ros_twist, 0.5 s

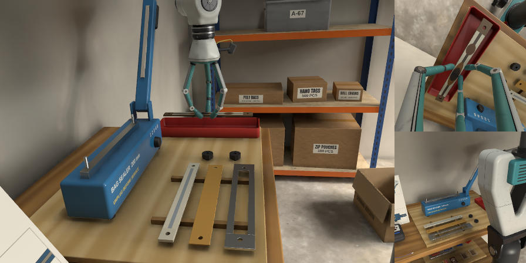R 483 -281 72, 0 0 -100, -1 100 0, 27, tips 0 -23 199, 15 10 199, -16 10 199. Base. Camera 351 551 349, 18 -91 -36, -98 -17 -6

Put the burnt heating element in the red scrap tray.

twist: {linear: {x: 0.000, y: 0.000, z: -0.056}, angular: {x: 0.00, y: 0.00, z: 0.02}}
gripper: {position: 0.012}
thumb: {thumb_x: 0.000, thumb_y: 0.000, thumb_z: 0.000}
index: {index_x: 0.000, index_y: 0.000, index_z: 0.000}
middle: {middle_x: 0.000, middle_y: 0.000, middle_z: 0.000}
cmd_vel: {linear: {x: 0.000, y: 0.000}, angular: {z: 0.000}}
